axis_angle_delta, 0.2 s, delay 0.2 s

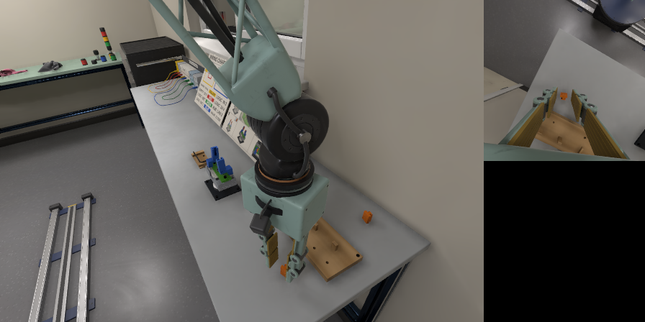R 865 -129 72, 0 0 -100, -36 93 0, 39. Base. Camera 695 -369 557, 32 75 -58, 89 -44 -8

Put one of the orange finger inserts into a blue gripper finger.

position: 0.1 0.0 -2.0; gripper: 3.1
base: 0.0 0.0 0.0
